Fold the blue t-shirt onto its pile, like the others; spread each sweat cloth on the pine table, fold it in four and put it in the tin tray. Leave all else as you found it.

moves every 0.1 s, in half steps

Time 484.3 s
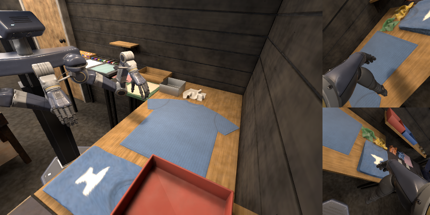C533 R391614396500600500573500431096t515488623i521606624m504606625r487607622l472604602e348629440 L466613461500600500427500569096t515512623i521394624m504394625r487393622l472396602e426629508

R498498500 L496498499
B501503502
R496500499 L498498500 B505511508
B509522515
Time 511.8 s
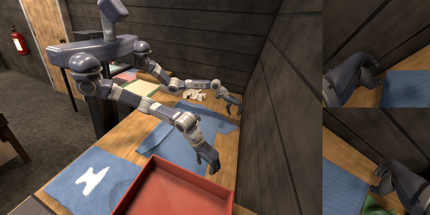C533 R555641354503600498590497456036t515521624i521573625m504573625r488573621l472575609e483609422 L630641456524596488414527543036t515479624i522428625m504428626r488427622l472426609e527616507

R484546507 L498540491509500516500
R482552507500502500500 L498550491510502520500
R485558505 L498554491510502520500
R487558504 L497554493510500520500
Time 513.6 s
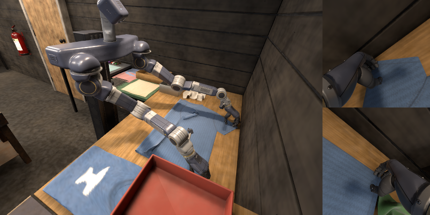C533 R551661356503600499589497455028t515527623i521569625m504571625r488569621l472571609e474619423 L629661454502600499411502545028t515474624i521431625m504430625r488432622l472430609e533607496

Ri500492498m500495499l500498500 L492504500t502483496i500509499m500505499r500502500l500502500
R494502501t501510498i500494499m500495500r500497500l500497500 L491502502t501488497i500507499m500505499r500503500l500503500
R491500502t500505499i500495499m500496500r500496500l500496500 L491500504i500505499m500504500r500504500l500504500
R491500502t500504499i500495499m500496500r500496500l500496500 L491500504t500495499i500505499m500504500r500504500l500504500
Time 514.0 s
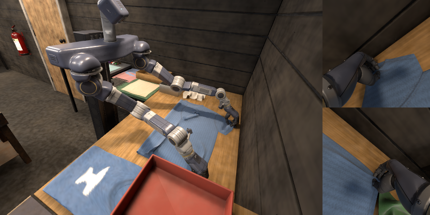C533 R550662356503600498589497455005t517543620i521561623m504565624r488565621l472567609e473620424 L628662455502600499411503545004t517457620i521440623m504436623r488436622l472434609e532609498

R491500502t500504499m500496500r500496500l500496500 L491500502t500496499m500504500r500504500l500504500
Rt500504499i500496500r500497500l501496500 L491500502t500496499i500504500
R494500501t500505499m500497500r500497500 L491500502t500495498i500505499m500503500r500503500l500503500
R494500501i499495499m500497500l500497500 L491500502t500494498i500506499m500503500r500503500
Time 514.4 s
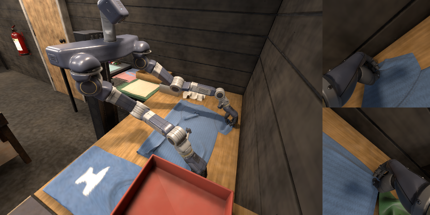C533 R549662357503600498589497455001t517544620i521559624m504562624r488561621l472563609e473620425 L627662455503600499411503545001t516456620i521441624m504439624r488440622l472438609e531610499

R491502502t500506498i499494498m500497499r500497500 L491500502m500503500l501502500
R491502502i500493498m500497499l500498500 L491500502t500493498i500506498r500502500l501502500
Rr500498500l500498500 L491500502i500507498m500503499r500502500l500503500
R494502501t501506498m500498500 L491500502t501492497m500503499r500502500
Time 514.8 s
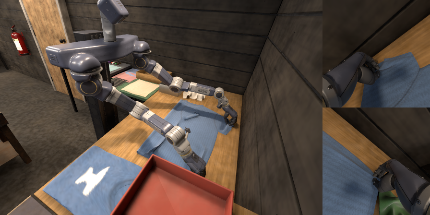C533 R548662357503600498589497455000t516545620i521559624m504559623r488558621l472560609e472621425 L626662456502600499411503545000t516456621i521442624m504441624r488443622l473441609e531611500

R491502502t501507498i499492498m500498500r500499500 Li499508498
R491502502r500499500l500499500 L491502502t500492497m500503499r500501500
R494502501t500507497m500497499r500498500l500499500 Lt500491497r500501500l500501500
R496502501t501508497i500491497l500498500 Li500508497m500503499
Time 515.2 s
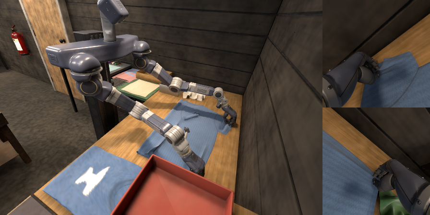C533 R547662358503600498589497455000t516545621i521559625m504558624r488557622l472559609e471622426 L625662456503600499411503545000t516456621i520442625m504443624r488444622l472443609e530612501

Rr500498500 L496502501i500509497r500502500l500501500
Lt501490496m501504499
Ri499490497m500497500 Ll501501500
Rt500509497
Li499510497
Rt501510496i500490497m501497499r500499500l500499500
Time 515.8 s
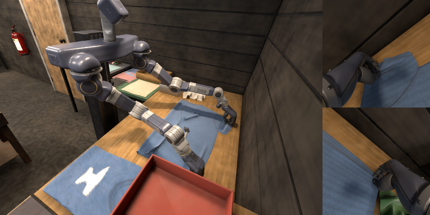C533 R547661358503600498589497455000t516545621i521559625m504557624r488555622l472557609e471622426 L625662456503600499411503545000t517456621i521441625m505444624r488446622l473444609e530613501

Ri500489497r500498500l500498500 Ll500501500
Rt501510496 Lr500501500
R498502500i499489496 L496498501
R498500502t500511496i499489496m500496499 L496490501t501489496
R498496502 L496482499m500504499
R496492499r500499500l501499500 L496474499i500510496
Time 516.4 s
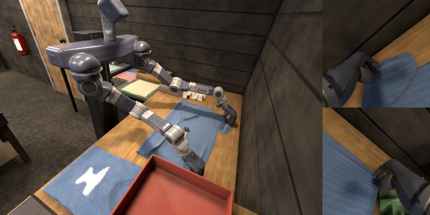C533 R547661358503600499589497455000t516545622i521559625m504556625r488553622l472555609e471622426 L625661457502600499411502545000t517456622i520442625m505444624r488447622l473445609e530613501

R496490499t501512495i499488496m500496498 L494468501i500511496l500501500
R496486501498500498500 L491464504t501488495r500501500
R493484503l500499500 L487460506
R491484502500500498500 L482456507
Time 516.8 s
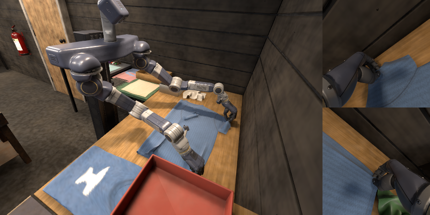C533 R546659358503600498589496455000t516545622i521559626m504556625r488552622l473554609e471622427 L623653457502600499411503545000t517456622i521442625m504445624r488448622l473446609e529613504

R489482502500500498500 L478454508e498498520
R489482504498500498500 L474456509
R487482506 L469458512
R487484506500500498500 L466458516
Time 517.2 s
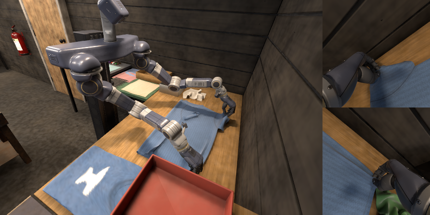C533 R545655359505600497589495455000t516545622i521559626m504556625r488552622l473553609e470622428 L618643460503600499411503545000t517456622i521442625m504445624r488448622l473446609e528614508

R485484505e498496510 L464462517
R483486505498500498500 L462464517
R482486507 L458466518
R480488506 L455468520
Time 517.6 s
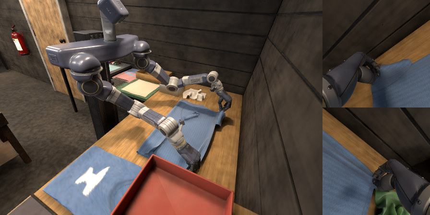C533 R542652361506600497589493455000t516545622i521559626m504556625r488552622l473553609e468622431 L611636463503600499411503545000t517456622i521442625m504445624r488448622l473446609e525617513

R480488506500500498500 L453472521
R480490508 L451476523
R480492508498500498500 L451480523
R480492508 L449484523e477516522
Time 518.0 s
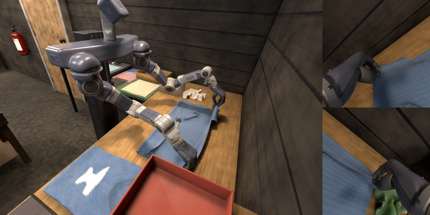C533 R538650363508600496589491455000t516545622i521559626m504556625r488552622l473553609e465624432 L600630469503600499411503545000t517456622i521442625m504445624r488448622l473446609e520621517

R480492508 L448486525
R478494508500500498500 L446490524
R478496510 L446496524
R478498508498500498500 L446498524
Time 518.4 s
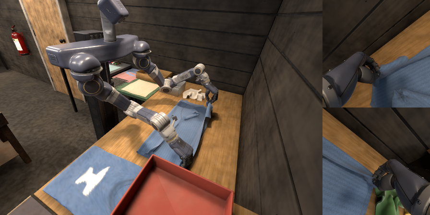C533 R534648365509599496589490455000t516545622i521559626m504556625r488552622l473553609e461626434 L589629475503600499411503545000t517456622i521442625m504445624r488448622l473446609e513626521

R478500508 L448502525
R478502508500500498500e482506511 L448506525
R480504508500500498500 L451510523
R482502509 L451514523
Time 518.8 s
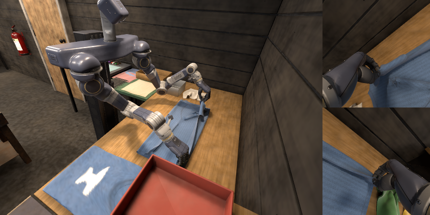C533 R530649367510599495589488455000t516545622i521559626m504556625r488552622l473553609e456628436 L579630480503600499411503545000t517456622i521442625m504445624r488448622l473446609e504631522

R480504508498500498500 L453516521
R480506508 L455520520
R482508507 L457524520
R485510505500500498500 L460528519
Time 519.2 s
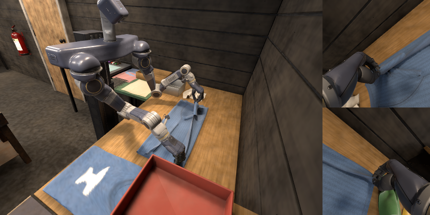C533 R526650369512599494589487456000t516545622i521559626m504556625r488552622l473553609e450631437 L568635485503600499411503545000t517456622i521442625m504445624r488448622l473446609e493637520

R485510505 L464530515
R487510506498500498500 L469530514
R491506502 L480518508
Le491502502
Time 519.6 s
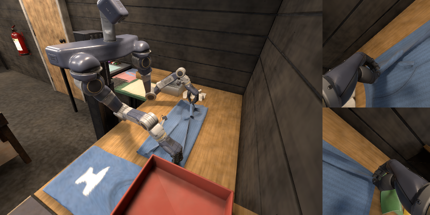C533 R524652370513599493588485456000t516545622i521559626m504556625r488552622l473553609e445633437 L562641488502600499411503545000t517456622i521442625m504445624r488448622l473446609e483641515

hold
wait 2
L496498499
hold
L496500499
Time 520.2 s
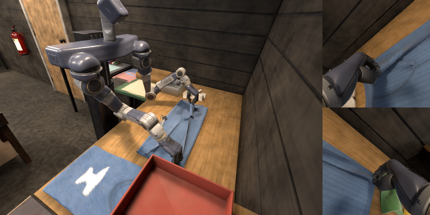C533 R524652370513599493588485456000t516545622i521559626m504556625r488552622l473553609e445633437 L562641488502600499411502545000t517456622i521442625m504445624r488448622l473446609e483641516

hold
hold
hold
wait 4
R493506503 L487516506
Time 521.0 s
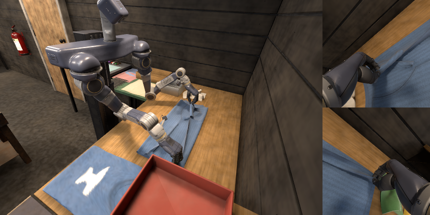C533 R524652370513599493588485456000t516545622i521559626m504556625r488552622l473553609e446633437 L562642488502600499411502545000t517456622i521442625m504445624r488448622l473446609e483641516

R489512504500500498500 L478532510
R487512502498500498500 L476538508
R490512500498500498500 L480538506
R494512501 L487536506
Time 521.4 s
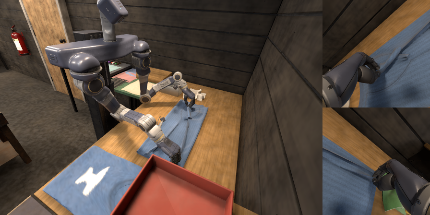C533 R522655371514599493588484456000t516545622i521559626m504556625r488552622l473553609e441635436 L558649490502600499411503545000t517456622i521442625m504445624r488448622l473446609e473644508

R496512501 L491532504
R498510502498500498500 L493526503
R496508501t501512495 L494520501
R494506501502500502500t500507497i500491497m500498499r500501500l500502500 L494512501t500493497i499508497m500502499r500498500l500498500
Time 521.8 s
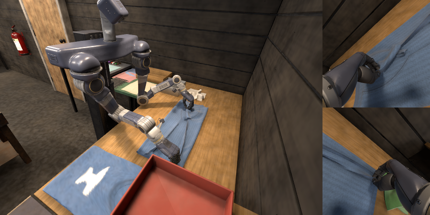C533 R522658371515598492588483456000t516545622i521559626m504556625r488552622l473553609e438636436 L556656491502600499411502545000t517456622i521442625m504445624r488448622l473446609e468645503

R493504503505500507500t499496501i500497499m500502500r500506500l500507500 L491506502t499504501i500502499m500497500r500493500l500494500
R491502504504500509500t499486502i500504499m500507500r500508500l500508500 L487506506t498513502i500496500m500492501r500489500l500493500
R484504507506500511500t499488503i500502500m500505501r500508500l500507500 L484506509i500497500m500494501r500492500l500492500
R478504510506500511500t499485502i500509501m500509501r500509500l500508500e512492511 L478504510t499514502i500491501m500492501r500491500l500490500
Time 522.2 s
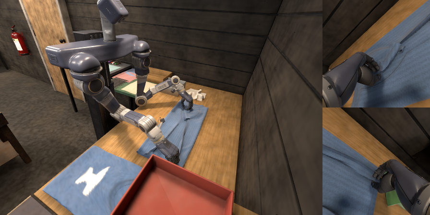C533 R519659372508600496589492455013t515533624i521561625m504561625r488561621l472562609e440635436 L554657492502600499411503545013t515467624i521439625m504438625r488438622l473437609e465645500

R471502513506500511500t500494500i500504500m500504500r500505500e506494511 L471504513t500506501i500496500m500496500r500496500l500494500
R466502516506500511500t500494500i500506500m500506500r500507500l500508500 L466504516502500502500t500506500i500494500m500494500r500494500l500493500
R464502517504500509500t500499500i500502500m500501500r500502500l500503500 L462504517503500505500t500502500i500498500m500497500r500497500l500497500
R462500519t500496500i500504500m500504500r500504500l500504500 L460502519t500504500i500496500m500497500r500496500l500496500
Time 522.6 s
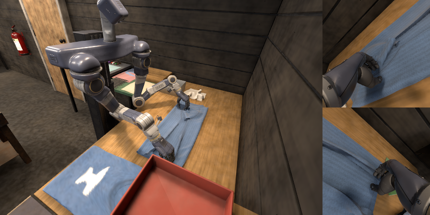C533 R512659376501600500589499455025t515527625i521567626m504567625r488567621l472570609e439635438 L547658495501600500411501545026t515473624i521433625m504432625r488432622l473430609e460645494

R460498519r500503500 L460500519t500503500i500497500m500497500r500497500l500497500
R460490517t500497500i500503500m500503500r500503500l500503500 L462492515t500503500
R464480515t500497500i500503500m500503500r500503500l500503500 L465482512t500503500i500498500m500498500r500498500l500498500
R473462515m500502500 L471462504t500502500
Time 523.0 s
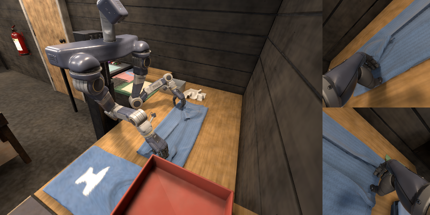C533 R504657379501600500589499455032t515524624i521570626m504570625r488571621l472573609e431635441 L539657499501600500411501545032t515477624i521430625m504430625r488429622l472427610e457644487

R478444516t500498500i500502500m500502500r500502500l500502500 L478442496t500502500i500498500m500498500r500498500l500498500
R480426517500500500500 L483426484498500500500
R482416517498500498500 L487416473496500497500
R485418515e544480515 L492420466
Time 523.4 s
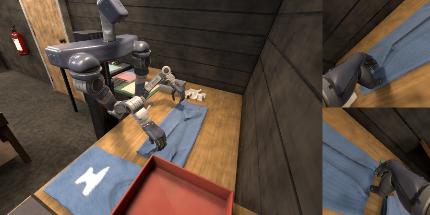C533 R500639383502600499589498455035t515522624i521572626m504572625r488572622l472574609e435633442 L535639495502600499411502545035t515478624i521428625m504428625r488427622l472425610e462645495

R488430512500500498500e552474516 L497434465e556498578
R493458505 L498462477e539498552
L497488493e513500519
Le502500502
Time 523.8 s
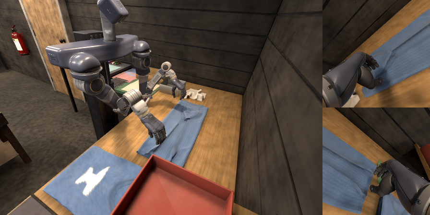C533 R499632385503600499589497455035t515522624i521572626m504572625r488572622l472574609e442630445 L535632491502600499411502545035t515478624i521428625m504428625r488427622l472425610e470645506

hold
hold
hold
R500500502 L500500500
R500502502
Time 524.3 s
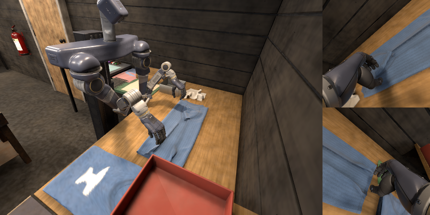C533 R499632385502600499589497455035t515522624i521572626m504572625r488572622l472574609e442630445 L535632491502600499411502545035t515478624i521428625m504428625r488427622l472425610e470645506

L500498500500500498500
hold
hold
R496498499500498500500 L502498488500502500500
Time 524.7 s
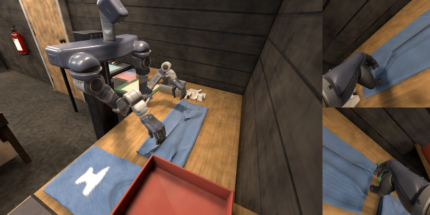C533 R499632385502600499589497455035t515522624i521572626m504572625r488572622l472574609e442630445 L536632491502600499411503545035t515478624i521428625m504428625r488427622l472425610e470645506

R494498501500496500500 L507498477500506500500
R491500502500492500500 L510498467500508500500
R489500502500490500500t500499500r500501500l500501500 L514496460500510500500t500501500i500499500l500499500
R487500502500488500500 L520496449502514500500
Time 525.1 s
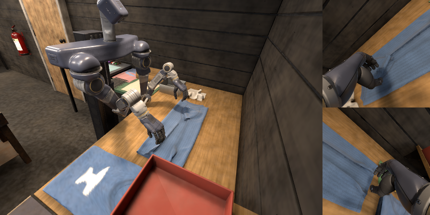C533 R498632385502600499591498459035t515522624i521572626m504572625r488573622l472575609e441631444 L538632485502600499413502549036t515478624i521428625m504428625r488427622l472425610e474644509

R487500504500486500500 L522496439500516500500m500499500r500499500
R487500504500484500500 L524496429500518500500
R485502503500482502500i500501500m500501500 L524496421500520500500t500501500l500499500
R483502503500480502500 L520496416500520500500
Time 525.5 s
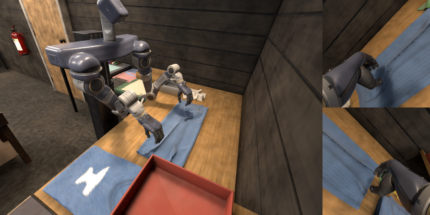C533 R495633386502600499596498472036t515521624i521572626m504572625r488573622l472575609e441632441 L544632469501600500421501562037t515479624i521427625m504427625r488426622l472424610e487641515

R483504503502480500500t500499500i500501500l500501500 L516496416500522500500i500499500m500499500r500499500
R483504503502480500500 L512498417500522500500e563476500
R483504503500480500500m500501500r500501500 L508498418500522500500t501501500
R485504505500480500500 L502498419500522500500
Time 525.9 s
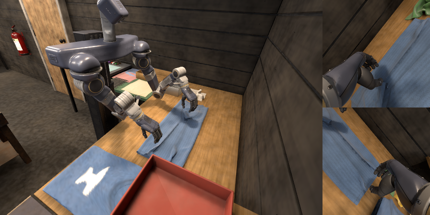C533 R492634387501600499599499487038t514521624i521573626m504573625r488574622l472576609e442634438 L548631450500600501433500574039t515480624i521426625m504426625r488425622l472424610e501635514

R485504505502480502500t501499500i500501500 L498498418498520500500t500501500i500499500l500499500
R485506503502480502500 L494500417498520500500
R487506504500480500500l500501500e506502491 L490502416498522500500t500501500m500499500r500499500
R487506504500480500500e505502493 L486502414498522500500
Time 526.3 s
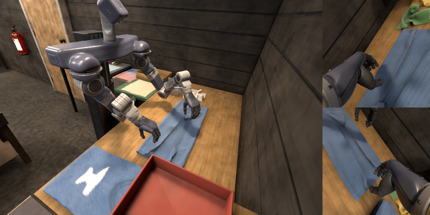C533 R490635388500600500600500501039t515520624i521574626m504574625r488574622l472576609e443635436 L547631434500600501444499583040t515481624i521425625m504426625r488425622l472423610e511631508

R487506504500480500500t500499500m500501500r500501500 L485504411498520500500l500499500
R489508504500480500500e496510479 L481506409500520500500
R489508504500480500500i500501500e466532444 L479508408500520500500t500501500i500499500
R487510504502480500500e442542423 L479510410498520500500
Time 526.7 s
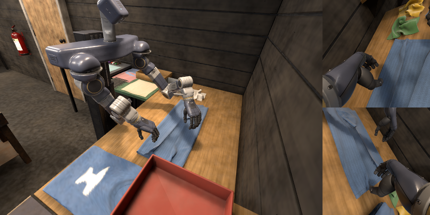C533 R487636389501600499598500518041t515519624i521574626m504575625r488575622l472577609e440638429 L543633412499600501460499592041t515481624i521425625m504425625r488424622l472422610e519625497

R485514505502480500500t500499500r500501500l500501500e447530439 L476510412498522500500m500499500r500499500
R487514506500480500500e466514467 L474512415498522498500
R489516506500480500500t500499500i500501500m500501500r500501500l500501500 L475514422498520498500l500499500
R491520506500480500500 L473516428498520500500
